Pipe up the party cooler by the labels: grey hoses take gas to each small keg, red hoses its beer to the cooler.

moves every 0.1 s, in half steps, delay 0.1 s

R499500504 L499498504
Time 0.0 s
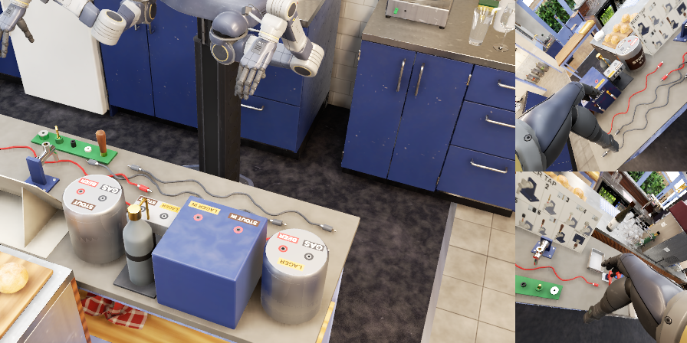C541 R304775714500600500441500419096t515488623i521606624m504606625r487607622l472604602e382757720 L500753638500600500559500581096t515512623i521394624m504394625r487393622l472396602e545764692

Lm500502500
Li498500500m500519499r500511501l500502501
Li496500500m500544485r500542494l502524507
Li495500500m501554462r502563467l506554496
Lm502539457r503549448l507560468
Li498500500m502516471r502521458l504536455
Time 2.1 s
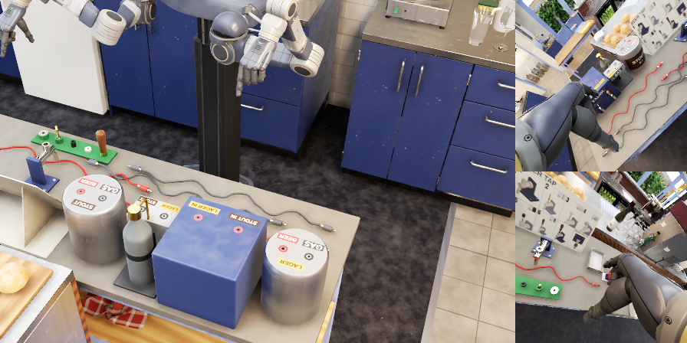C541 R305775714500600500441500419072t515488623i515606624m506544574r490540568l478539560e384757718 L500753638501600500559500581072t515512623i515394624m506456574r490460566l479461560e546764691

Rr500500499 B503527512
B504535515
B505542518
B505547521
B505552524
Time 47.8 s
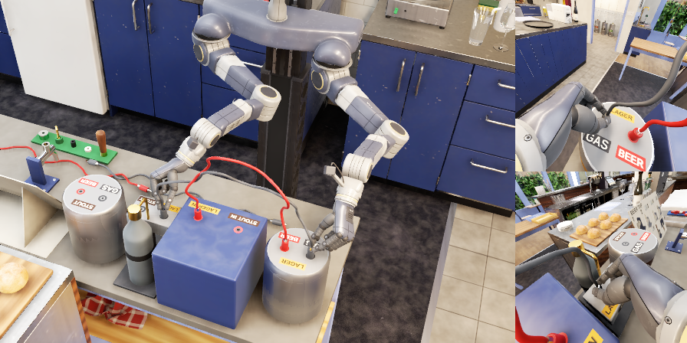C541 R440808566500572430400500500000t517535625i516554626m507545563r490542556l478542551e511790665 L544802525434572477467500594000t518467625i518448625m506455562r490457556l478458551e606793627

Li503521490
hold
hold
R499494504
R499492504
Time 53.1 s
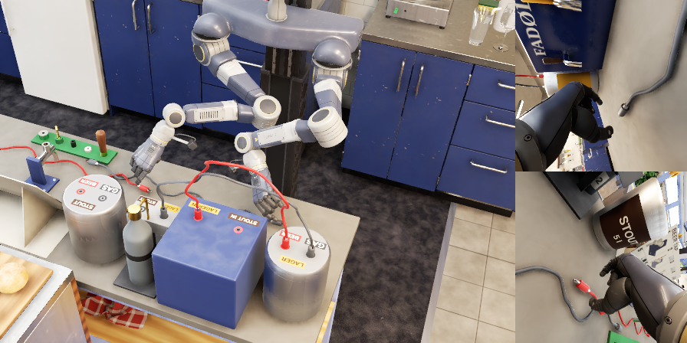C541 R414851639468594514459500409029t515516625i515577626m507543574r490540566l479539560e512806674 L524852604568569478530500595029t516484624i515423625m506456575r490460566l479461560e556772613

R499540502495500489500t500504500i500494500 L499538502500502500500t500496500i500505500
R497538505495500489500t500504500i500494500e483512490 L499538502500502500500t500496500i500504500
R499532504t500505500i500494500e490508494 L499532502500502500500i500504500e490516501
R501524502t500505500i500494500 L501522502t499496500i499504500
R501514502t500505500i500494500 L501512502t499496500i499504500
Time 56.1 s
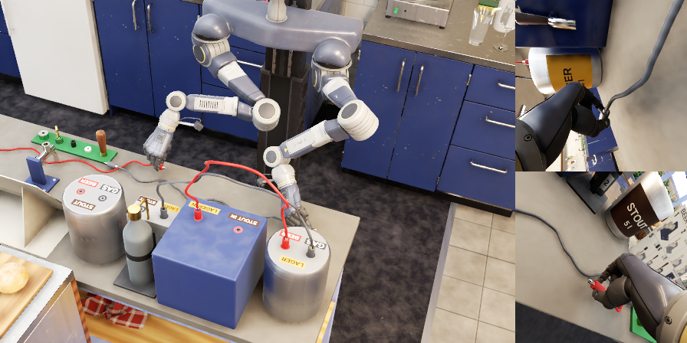C541 R424855659484599507462500408005t515531624i516558625m507545563r490543556l478542551e514810677 L548852588569567474535500594005t516469624i516442625m507455563r490458556l478458551e577766615

L564496462498502499500e585518525
L564494462498502499500
L565496464499504498500e564500531
L565496464e565506534
L567496464498502499500e564510537
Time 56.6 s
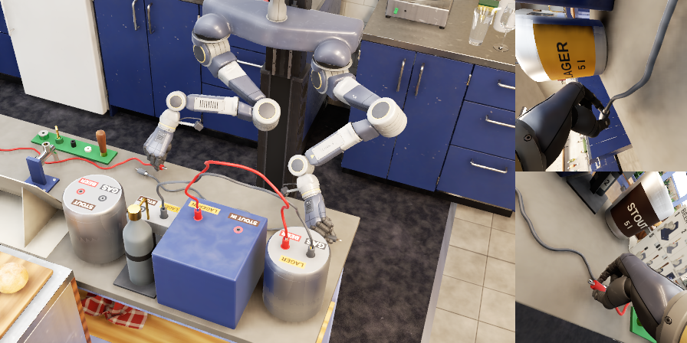C541 R424855659484599507461500408005t515531624i516558625m507545563r490543556l478542551e514810677 L566852578570566472537500593005t516469624i516442625m507455563r490458556l478458551e600768622

L567494464e558510538
R499502502 L567496466499502498500
R499508504 L567496466
R499516504 L567494466498502499500e546508540
R499522502 L567496466
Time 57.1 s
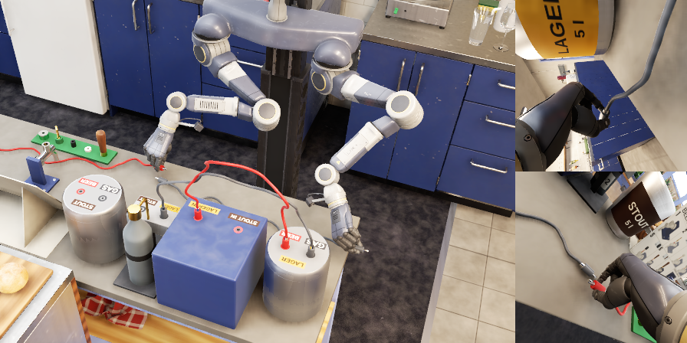C541 R424857659484599507462500408005t515531624i516558625m507545563r490543556l478542551e514811678 L587851566571564470539500592005t516469624i516442625m507455563r490458556l478458551e617769635

R499522502 L566498468
R499518502 L553496474499502498500
R499512502 L537496482
R499506502 L518496491
hold
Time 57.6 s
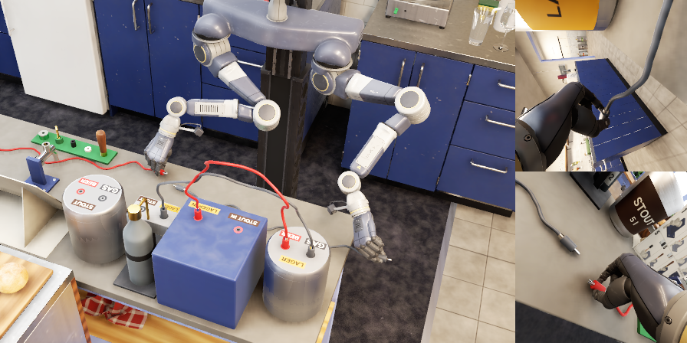C541 R424861659484598507462500408005t515531624i516558625m507545563r490543556l478542551e514812679 L600851559571563470539500592005t516469624i516442625m507455563r490458556l478458551e622769640

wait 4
R499500502 L497498503
hold
hold
hold
Rt503518494i503483493
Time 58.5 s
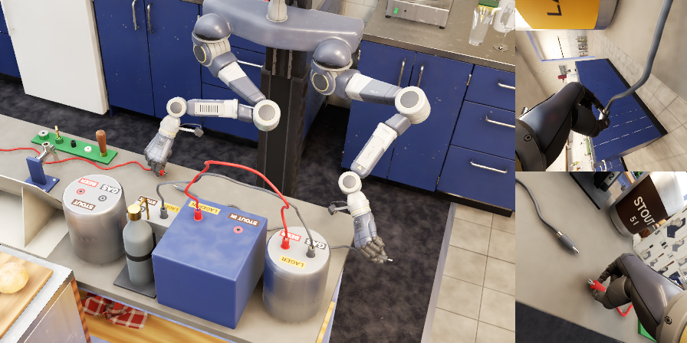C541 R424862659484598507461500408005t515531624i516558625m507545563r490543556l478542551e514812679 L600851559571563470539500592005t516469624i516442625m507455563r490458556l478458551e622769640

R499496502t499500500i500499500
R499480502t500498500i500501500
R499464502t500498500i500502500
R506452498501500502500t501497499i500503499
R512448491504500507500t500494500i499509500m500500502r500499502l500499501e526468504
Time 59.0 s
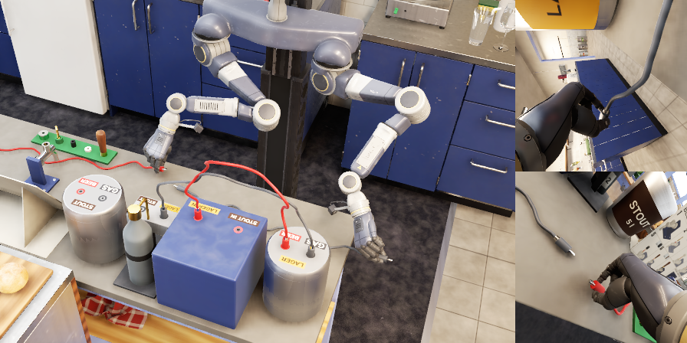C541 R424855659483598507461500408010t515527624i516561625m507545563r490543556l478542551e515810678 L600851559571563470539500592005t516469624i516442625m507455563r490458556l478458551e622769640

R527460478509500518500t500487500i499517500m500499505r500498506l501498505e559462542
R541474468511498526500t500487500i500517500m500499504r500499504l500499504e581464578
R551484459512496530500t500492500i500511500m499499507r500500503l501498504e576462592
R555492457512498530500m499500506r500499505l501499504e564454586
R558502452512498528500l501500504e550450572
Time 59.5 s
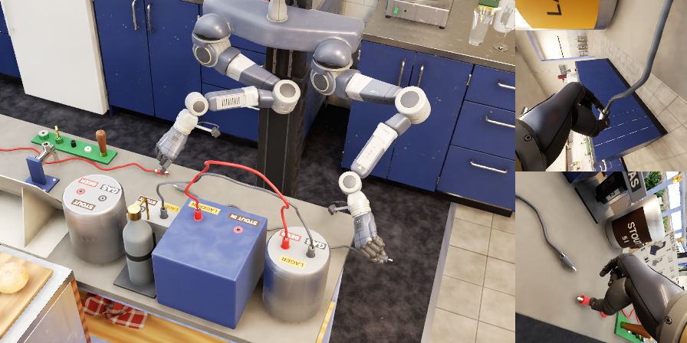C541 R435847650461591516463501407033t515513624i515580626m506543572r490541562l479539557e532799696 L600851559571563470539500592005t516469624i516442625m507455563r490458556l478458551e622769640

R558510452509496525500m500500502e533456553
R547510461507496519500m500500501r500500502e517476535
R532508473504498514500l500500501e508494521
R513504488
L499496504
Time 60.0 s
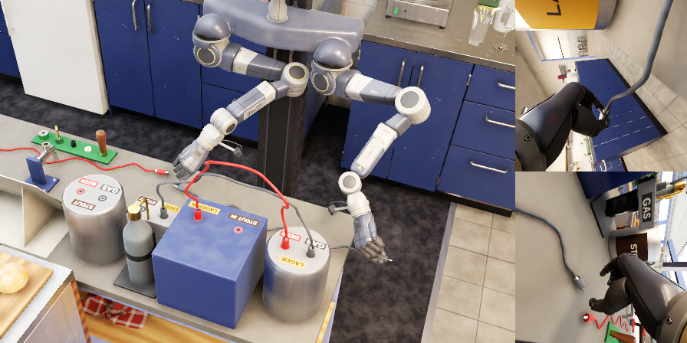C541 R446849640447582520465500406034t515513624i515580626m506543574r490540566l479539560e537793706 L600851559571563470539500592005t516469624i516442625m507455563r490458556l478458551e622769640

hold
hold
R499500502
hold
R501510502503504505500t500505500i500495500
R502528501508510514500
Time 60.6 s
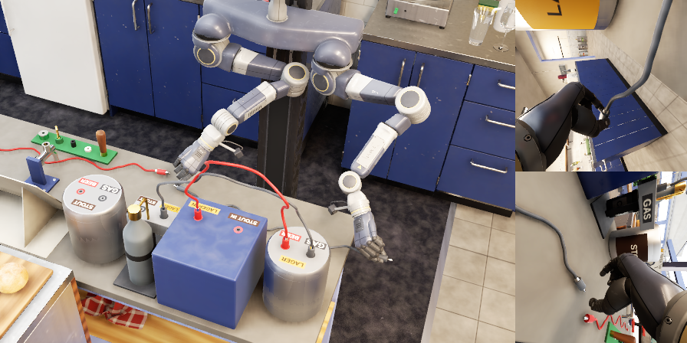C541 R446850640446582521464500407032t515514624i515579626m506543574r490540566l478539560e537794706 L600850559571563470539500592005t516469624i516442625m507455563r490458556l478458551e622769640

R502542499512516522500t500505500i500495500
R499544498512518524500t500504500i500494500
R498538499507512519500t500504500i500494500
R499530502502506508500t500504500i500494500
R499520502t500504500i500494500e494510500
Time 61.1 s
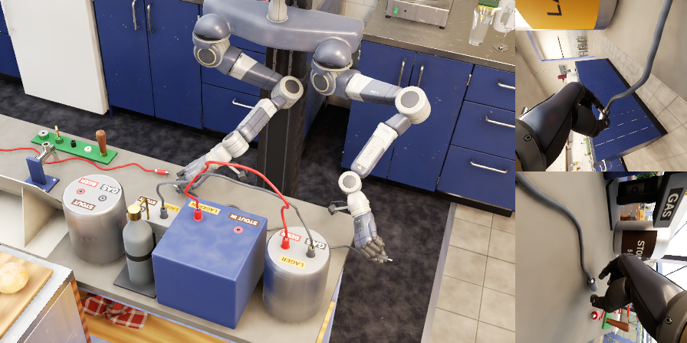C541 R446860640436569534453500412020t515521624i515570626m506543574r490540566l478539560e531811711 L600851559571563470539500592005t516469624i516442625m507455563r490458556l478458551e622769640

R501512502t500504500i500494500e499500496
R499506502500500500500t500504500i500493500e499500498
R499502502t500504500i500493500
Rt500504500i501493500
Rt500504500i501493500
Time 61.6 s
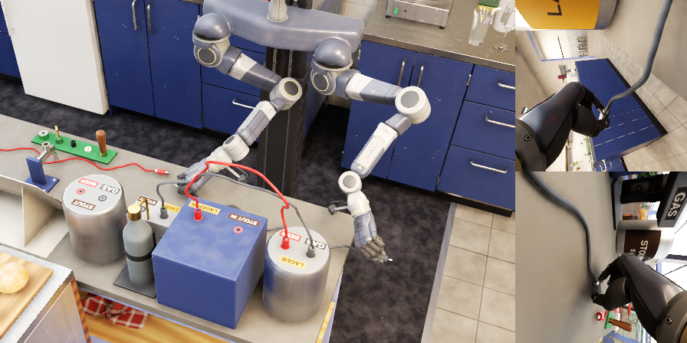C541 R446862640437569534453501412010t515527624i516560626m506543574r490540566l478539560e531812710 L600851559571563470539500592005t516469624i516442625m507455563r490458556l478458551e622769640

Rt500505500i501493500
Rt500506498i501492497
Rt502519494i503480491m500500498r500500497l500500498
Rt504531487i506470483m500500497l501500497
Rt504534486i506469483m500500497r500500497
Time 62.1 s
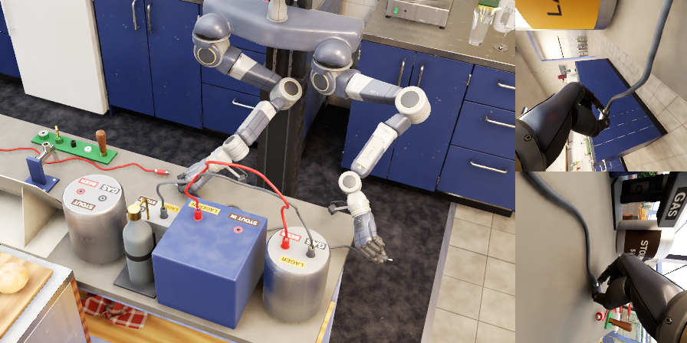C541 R446862640437569534453501412006t515529624i516556625m506544572r490540564l479539558e531812710 L600851559571563470539500592005t516469624i516442625m507455563r490458556l478458551e622769640

Rt504535485i506469483m500500497r500500497l501501497
Rm500500497r500500497
Rm500500497r500500497l500500498
Rt505533486i506468483m500500497r500501497l500500498
R499492502 L499486502
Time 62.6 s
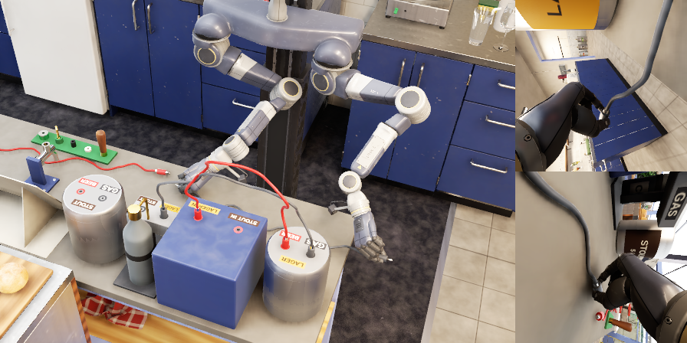C541 R446862640437569534453501412006t515529624i517556626m506544567r490540560l479540554e531812710 L600851559571563470539500592005t516469624i516442625m507455563r490458556l478458551e622769640

R499482502t505534486m500500497r500501497l500501498 L497466503e499472504
R497468503 L490444509500498506500e501456512
R495456503498500499500m500500497r500501498l500501498 L478430520498494517500
R486448504495502495500 L469430531498490525500e522476536
R477444506491504490500 L460440537500486531500e524492535
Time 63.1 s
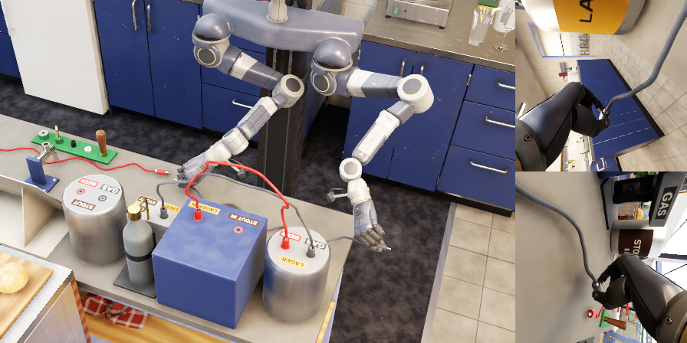C541 R445854640437570534453500412006t515530624i516556626m506544564r490541557l478541552e533808709 L597838562566569471537504593005t516469624i516442625m507455563r490458556l478458551e623761643

R468442504486504487500m500501499r500502499 L457448540499486533500
R460446504484506486500 L455450541499486533500e520504530
R456450507483506484500 L455450541499486533500e522514529
R456450507483506484500 L457450540499486533500
R456448507483506484500e484420440 L456450538499484533500
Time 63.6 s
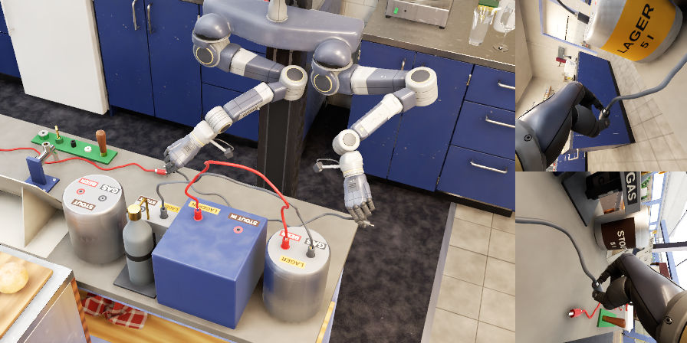C541 R436840640450582526448495415006t515530624i516557626m506545563r490543556l478541551e535792698 L584825573544587477521515597005t516469624i516442625m507455563r490458556l478458551e629761652

R456448507483506484500 L457450534499486533500
R456450505483508484500e473450445 L457448526499486533500
R456452507483506484500e466478449 L459448517499486533500
R458450505483506484500e464474450 L461448508499486535500
R461450502483506484500 L460446498499486535500
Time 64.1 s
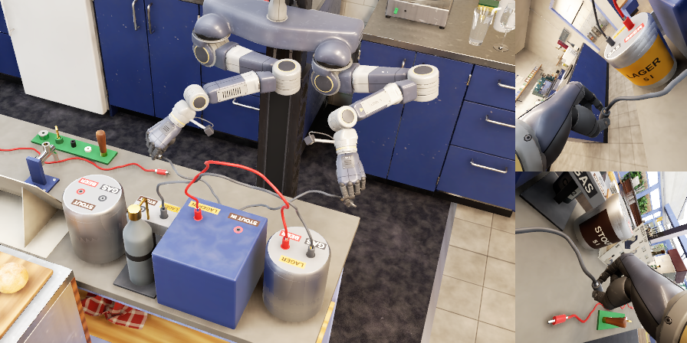C541 R423825641467593514441491420006t515530624i516557626m506545563r490543556l478541551e527774680 L570810580514597480499520598005t516469624i516442625m507455563r490458556l478458551e631760657

R463452502483506482500 L460444490499486533500
R465454499483506482500e455474454 L460446484499486533500
R468454496483506484500e456492458 L456448481499486533500e485502475
R469454494483506484500e455494462 L445450481499486533500e481514460
R473454491483508484500e453492463 L428456486497486534500e469528444
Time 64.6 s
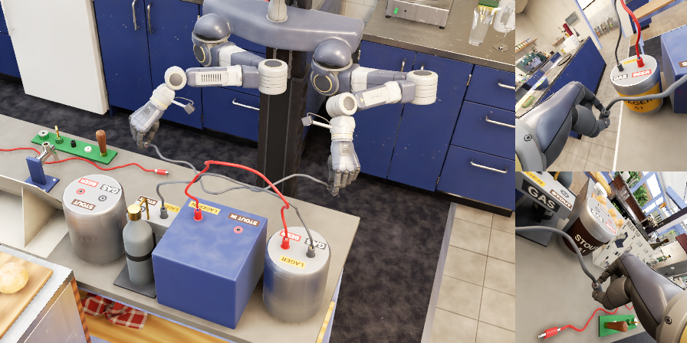C541 R415812639483599500434489425006t515530624i516557626m506545563r490543556l478541551e514767667 L557795575485596478480518596005t516469624i516442625m507455563r490458556l478458551e628762650

R476456488483508484500e454492467 L412468494498488532500e459520438
R477458485483506482500e455494471 L404478503499490527500e450504435
R479458483483506482500e455496473 L397488511497490521500e440514429
R483460482483506484500e461488479 L394498514498492517500e427526426
R484462477483506484500e465484484 L394504516498494517500e422516434
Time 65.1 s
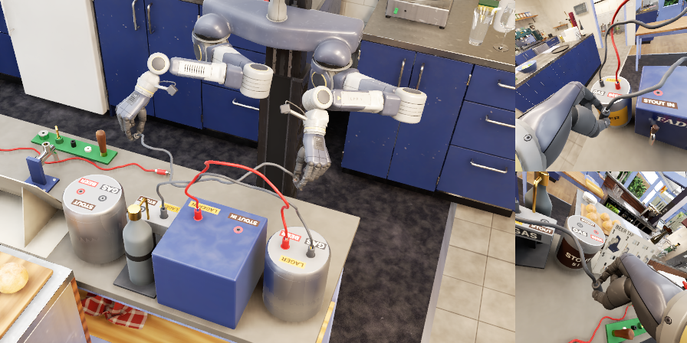C541 R410802634497599487428489431006t515530624i516557626m506545563r490543556l478541551e504765661 L532790574466590474467514593005t516469624i516442625m507455563r490458556l478458551e617766635

R484464471481506482500e464494483 L395504518498494515500e421502442
R483470467481506482500e462496483 L395504519500494515500e414498448
R480478464483506484500 L395504519500494515500e410500456
R479484458483506484500 L395504519498494515500e407502463
R479488452483506482500 L395504518498494515500e405502469
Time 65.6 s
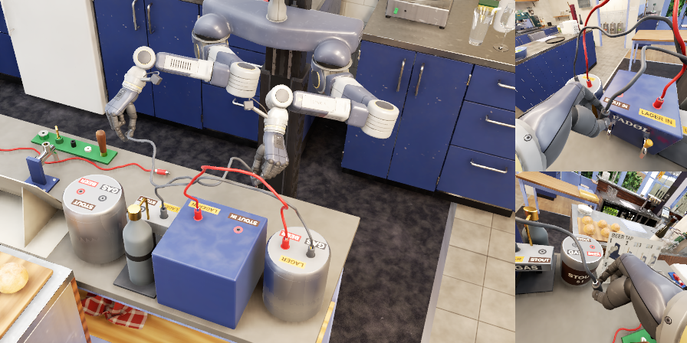C541 R405793622513594469422491438006t515530624i516557626m506545563r490543556l478541551e492761656 L499792578453583471459509591005t516469624i516442625m507455563r490458556l478458551e588767617

R476494450483508484500 L397506517500494515500e403506476
R475500447483508484500 L395506519500496515500e400510483
R474504443483506484500 L395504519498496515500e402508491
R474508441484506486500 L396506515498494515500e404506498
R476514440484506486500 L398510513499494513500
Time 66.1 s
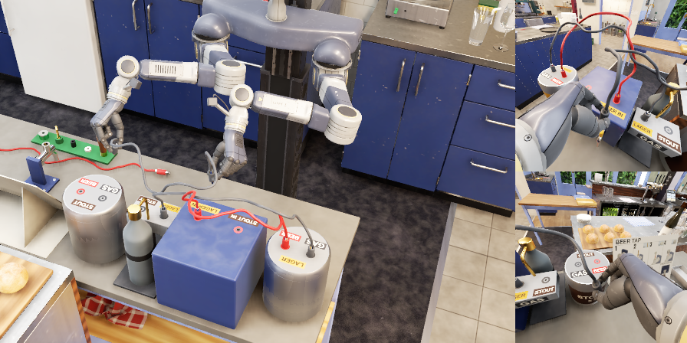C541 R399793605526585454417495444006t515530624i516557626m506545563r490543556l478541551e482759653 L469794582444576468453503588005t516469624i516442625m507455563r490458556l478458551e561769613

R476514440484506486500t506534486i507468483 L398514506499496511500
R476514440486506487500 L400522498498496509500e410514518
R477512446487506489500 L404528488500498506500
R482510455487506489500e470504496 L412532482
R486506464490504492500 L429532482
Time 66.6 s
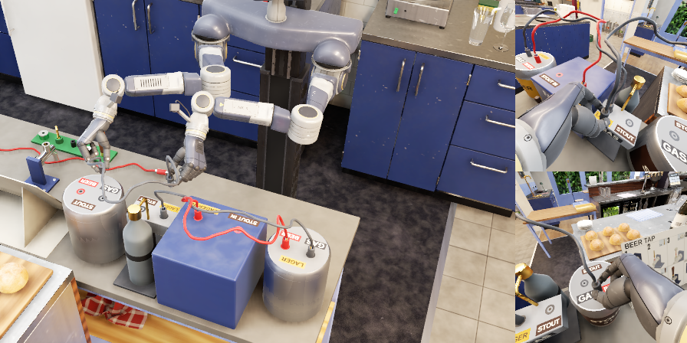C541 R393797589534575443414499449006t517530624i516557626m506545563r490543556l478541551e472762651 L441800580440572466451500587005t516469624i516442625m507455563r490458556l478458551e536773619

R491502475493502496500 L450524484498500501500
R498502486495502497500 L473512491
Rt502533485 L493502496
R504498501
Lt503468486i506530485r500499500
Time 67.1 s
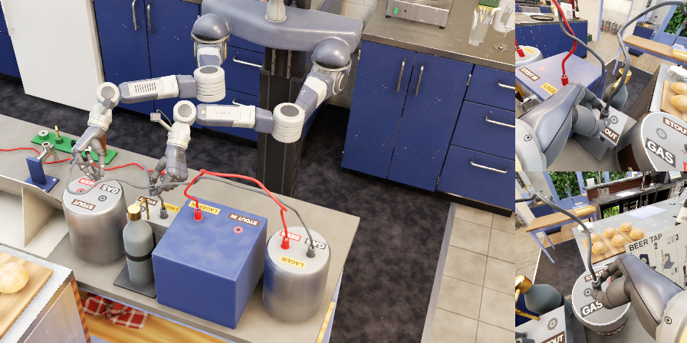C541 R391798584535572439413500450006t518530624i516557626m506545563r490543556l478541551e470762651 L433804577440572466451500587005t516469624i516442625m507455563r490458556l478458551e528775622

hold
Rt501532486i507467482
hold
L506498500
R505498503
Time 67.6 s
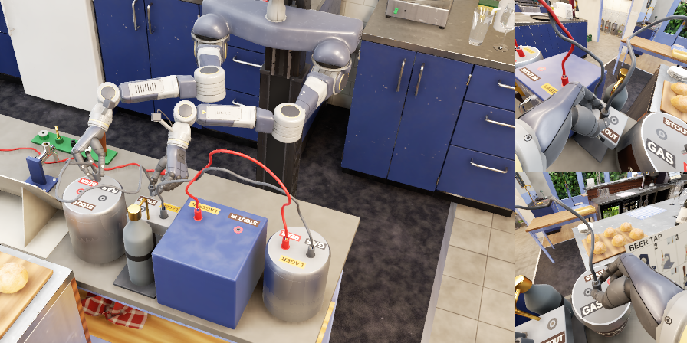C541 R391798584535572439413500450006t518530624i516557626m506545563r490543556l478541551e470762651 L434804577440572466451500587005t516468624i516441625m507455563r490457556l478458551e529775622

hold
hold
Rt500532486
hold
hold
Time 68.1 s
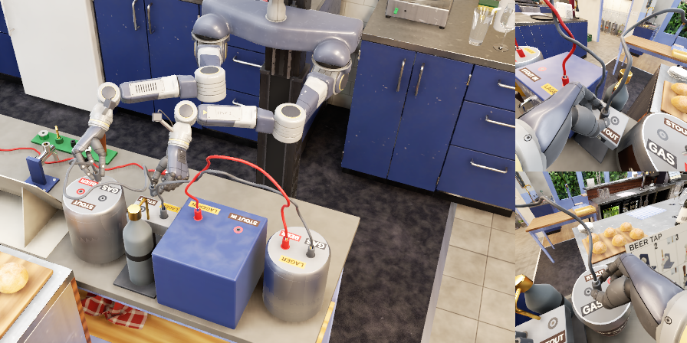C541 R391798584535572439413500450006t517530624i516557626m506545563r490543556l478541551e470762651 L434804577440572466451500587005t516468624i516441625m507455563r490457556l478458551e529775622

hold
hold
hold
hold
hold
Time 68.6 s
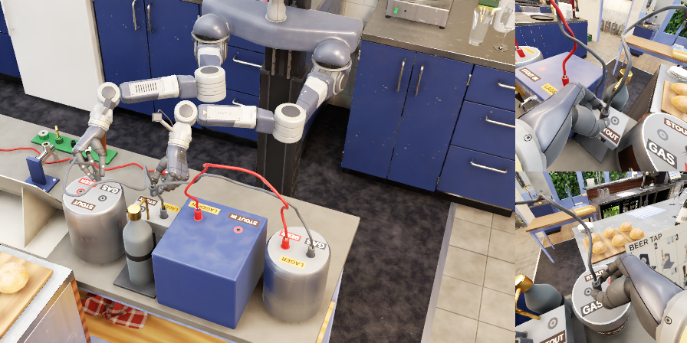C541 R391798584535572440413500450006t517530624i516557626m506545563r490543556l478541551e470762651 L434804577440572466451500587005t516468624i516441625m507455563r490457556l478458551e529775622

hold
hold
Rt500532486
R502496501
R508498490499500502500 L491500496
R515500477496500507500 L478502487498500499500
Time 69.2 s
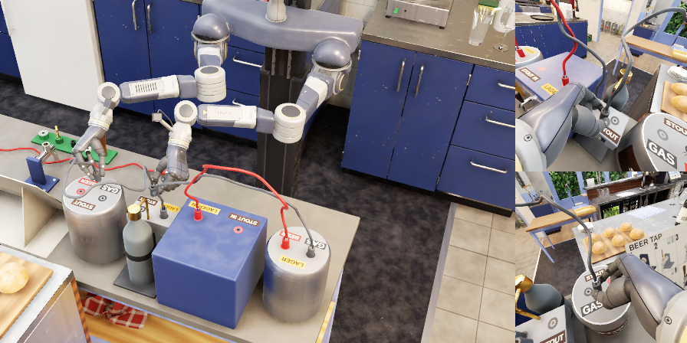C541 R391798584534572439413499450006t516530624i516557626m506545563r490543556l478541551e471763651 L434804576440572465451500587005t516468624i516441625m507455563r490457556l478458551e528775622

R517506471492500510500 L469506483496500499500
R517510469492502510500 L468510482496500499500
R516512475494502508500 L476512488496500499500
R510510485495500505500 L488512493
R507510494 L495512497
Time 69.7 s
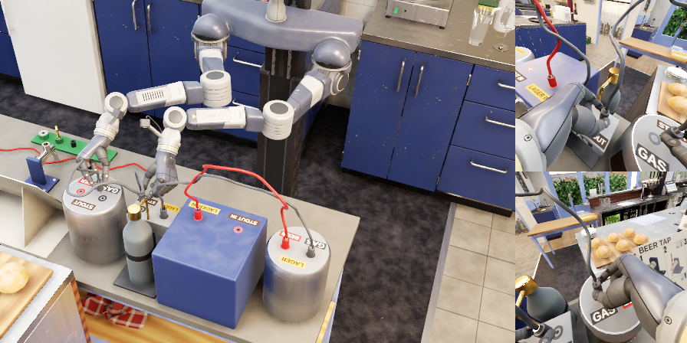C541 R395801576529571435413490451006t515530624i516557626m506545563r490543556l478541551e475767650 L426807572441572463451503587005t516468624i516441625m507455563r490457556l478458551e520777628

R504510501 L500510500
R503508503 L502508501
R502508501 L505508503
R502506501 L505508503
R502504501 L502506501
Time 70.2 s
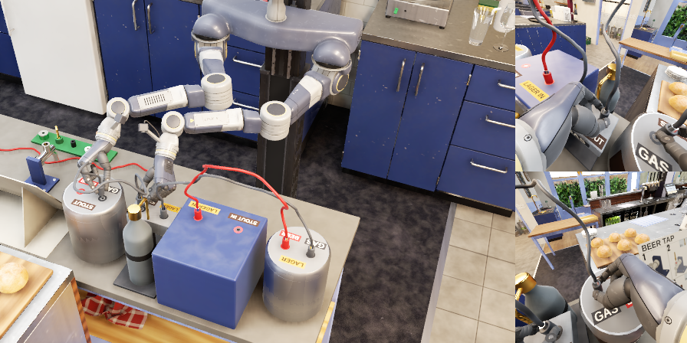C541 R395804575528570435414489451006t514530624i516557626m506545563r490543556l478541551e475769650 L425810571440571463450503587005t516468624i516441625m507455563r490457556l478458551e519779628

L502504501
hold
hold
hold
hold
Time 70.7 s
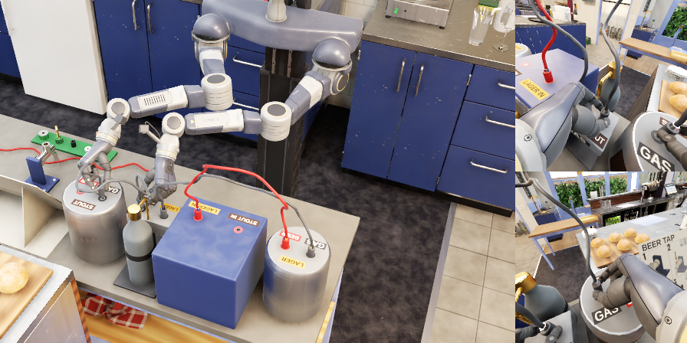C541 R395804576528570435414489451006t515530624i516557626m506545563r490543556l478541551e475769650 L425811571440571463450504587005t516468624i516441625m507455563r490457556l478458551e519779628

hold
R502494501
R502488501e496486501 Lt502468486
R502488501e496486501
R503494503e498496501
Re498506499
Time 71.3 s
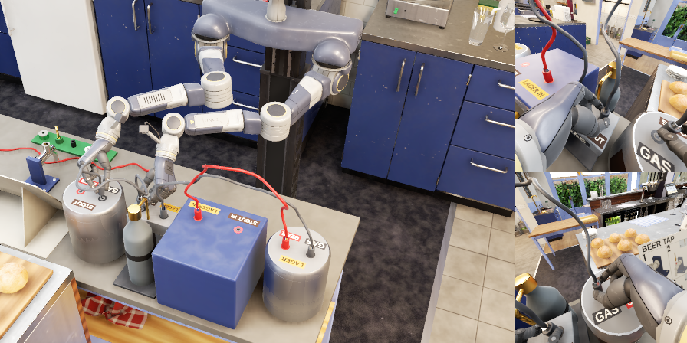C541 R395802576528571435414489451006t514530624i516557626m506545563r490543556l478541551e475767650 L425811571440571463451503587005t516468624i516441625m507455563r490457556l478458551e519779628

L502500501
hold
hold
R504500501
R506502500
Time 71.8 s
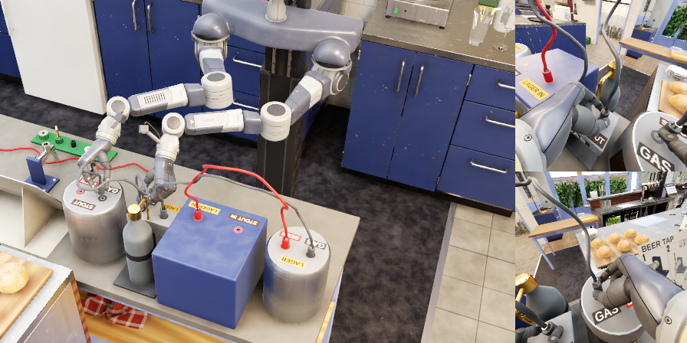C541 R396802576528571435414489451006t514530624i516557626m506545563r490543556l478541551e476768650 L425811571440571463451503587005t516468624i516441625m507455563r490457556l478458551e519779628

R507504502
R503506503
R502506501
R501504502
R502502501
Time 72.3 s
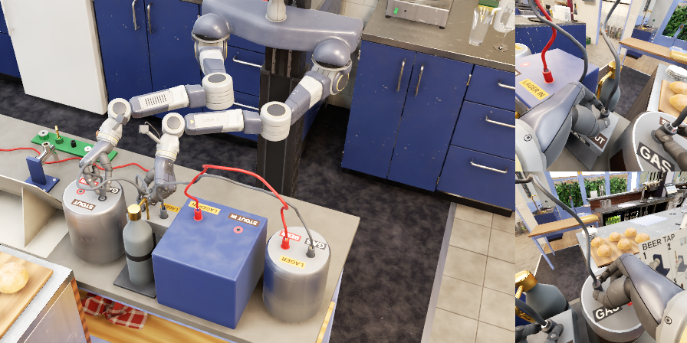C541 R396804576528571435414489451006t514530624i516557626m506545563r490543556l478541551e476769650 L425811571440571463451503587005t516468624i516441625m507455563r490457556l478458551e519779628

hold
hold
Rt505532486
hold
hold
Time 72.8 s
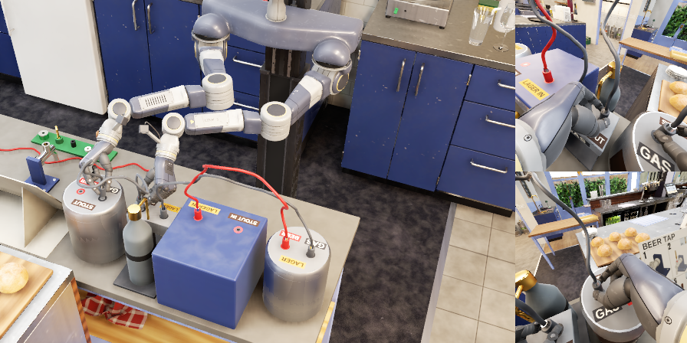C541 R396804576528571435414489451006t514530624i516557626m506545563r490543556l478541551e476769650 L425811571440571463451503587005t516468624i516441625m507455563r490457556l478458551e519779628

hold
hold
hold
hold
R498500501 L500504500
R495504497 L500510500
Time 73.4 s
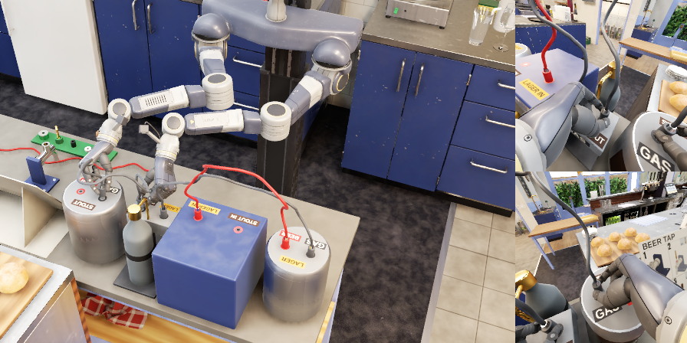C541 R396804576528571435414489451006t514530624i516557626m506545563r490543556l478541551e476769650 L425811571440571463450503587005t516468624i516441625m507455563r490457556l478458551e519779628

R496516499 L501518502
R498526501 L501524502
R500524500 L500524500
hold
R504506499 L500506500
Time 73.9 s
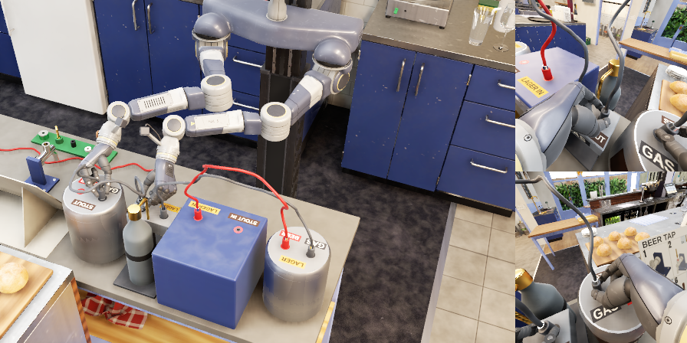C541 R395806576528570434414489451006t518530624i516557626m506545563r490543556l478541551e475771650 L425812571440571463451504587005t517468624i516441625m507455563r490457556l478458551e519780628

R504498499 L500498500e494492502
R504498499 Le494488502
hold
Rt500532486i507466481
hold
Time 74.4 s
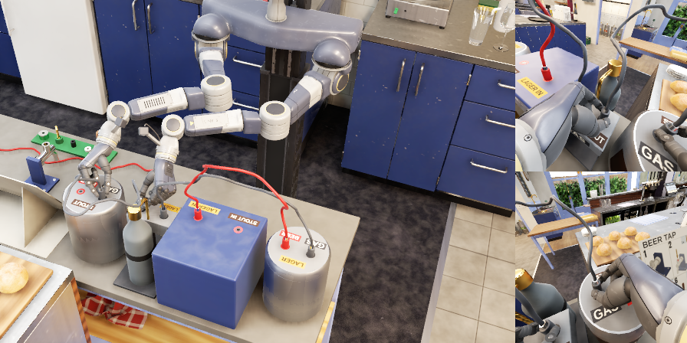C541 R395806575528571435414489451006t517530624i516557626m506545563r490543556l478541551e475771650 L425812571440571463450504587005t516468624i516441625m507455563r490457556l478458551e519778628

hold
hold
hold
hold
hold
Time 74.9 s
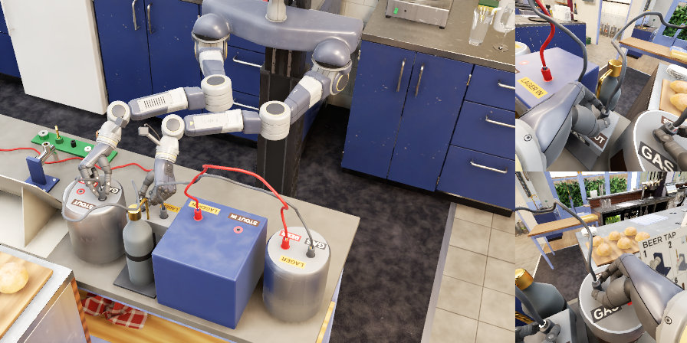C541 R395806575528571435414489451006t517530624i516557626m506545563r490543556l478541551e475771650 L425812571440571463450504587005t516468624i516441625m507455563r490457556l478458551e519778628

hold
Lt500468486i506531484
hold
hold
hold
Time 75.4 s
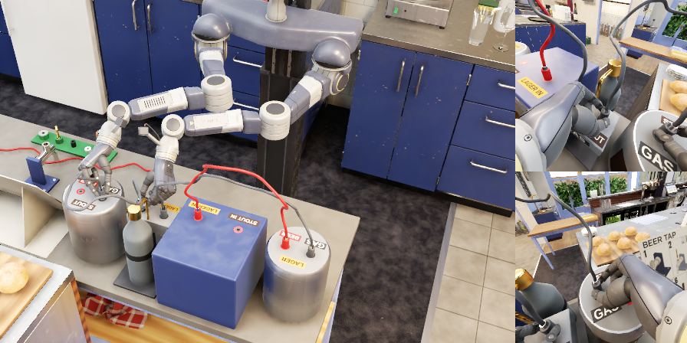C541 R395806575528571435414489451006t517530624i516557626m506545563r490543556l478541551e475771650 L425812571440571463450504587005t516468624i516441625m507455563r490457556l478458551e519778628

Rt500532487
Rt499529488i506469483 Lt501471488i505528486
R502498501t499514496i502485494 L502498501t500486496i502513495
R502496501t501500500i500501500 Lt500501500i500499500
R502494501500500500500t501498500i500502500 L502494501t500502500i500498500
R502490501501500498500t501497500i500502500 L502490501t500503500i500498500
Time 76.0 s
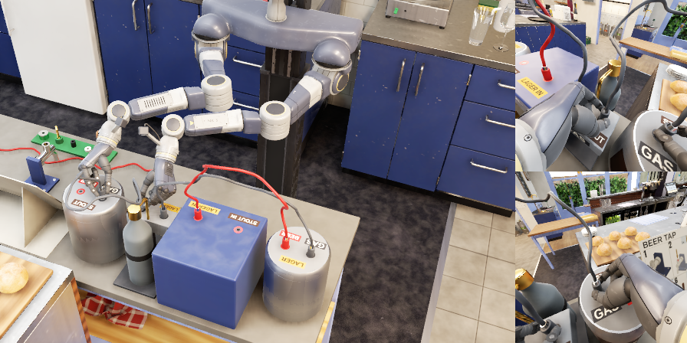C541 R395806575528571435414490451008t516529624i516559626m506545563r490543556l478541551e475770650 L425812571440571463450503587008t516470624i516439626m507455563r490457556l478458551e519778628

R504482501503500495500t500497500i500502500e490480501 L501484502502500499500t500503500i500497500
R504476501504500493500t499494500i499509499m500500502r500499502l500499502 L501476504502500501500t500505500i499494500m500500502r500502502l500501501
R504476501506500490500t499497500i499509499m500499507r500498506l501498505 L503474505503500503500t499503500m500501507r500502506l501502505
R504478501508500490500t499500500m500499505r500499504l500499504 L505478503504500501500m500500506r500500505l500501504
R502484501507500494500t499502500i500501500m500498505r500497504 L502486501m500499504r500500503l501502504
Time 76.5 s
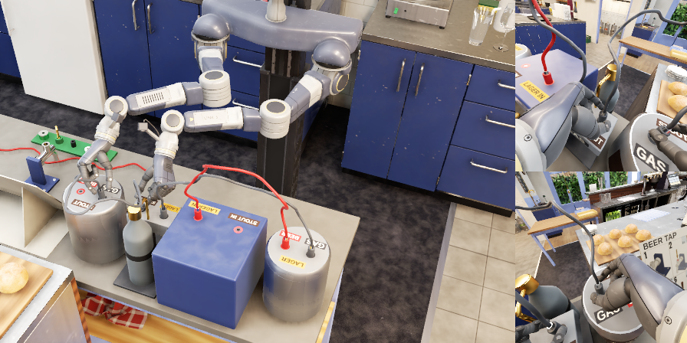C541 R396801575533571438413498450018t516524624i515569625m506544567r490541560l478540555e473765651 L425807571440572465450501587015t515475624i515432626m507456567r490459560l478460554e519776628

R502492501i500498500m500499504r500498504l500500502 Lm499499503r500500502l501502503
Rm500499504 L502498501501500502500r500500502l501501503
Lt500499500m500500502r500500502
Rm500501502r500500502l500500502 Lm500500502r500500502
Lr500500502l500500501
